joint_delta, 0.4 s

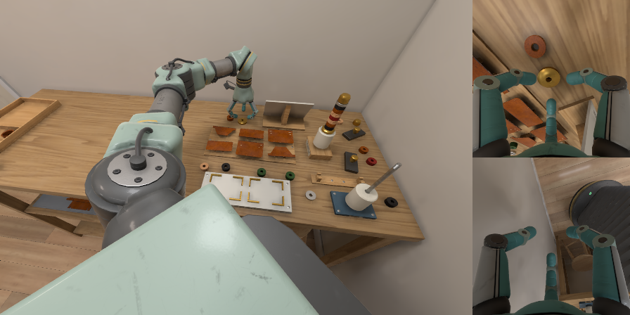R joints 107 127 -93 141 -137 132 56, 124 -490 115, 0 0 -100, 0 100 0, 56, tips 0 -36 147, 31 18 147, -31 18 147. L joints 74 63 -76 62 -129 104 11, 504 569 35, 0 1 -100, 71 71 1, 52, tips 0 34 135, 29 -17 135, -29 -17 135. Torso joints 366. Base. Head 52 51. Camera 70 61 545, 39 50 -77, 79 -61 0

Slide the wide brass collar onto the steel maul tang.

R500500500500500500500499t500500500i500500500m500500500 L501499500503499501503501t500500500i500500500m500500500 B500500500
